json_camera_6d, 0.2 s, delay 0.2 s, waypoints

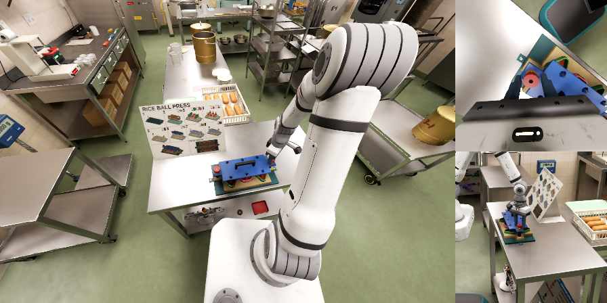R 222 38 775, 0 62 78, -63 61 -48, 41. Camera 735, 0 -62 -78
{"arm": {"position": [0.222, 0.038, 0.775], "rotation": [0.778, 0.494, -0.389, -0.628, 0.608, -0.485], "gripper": 0.041}}

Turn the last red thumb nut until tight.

{"arm": {"position": [0.223, 0.038, 0.774], "rotation": [0.969, -0.194, 0.155, 0.248, 0.759, -0.601], "gripper": 0.041}}
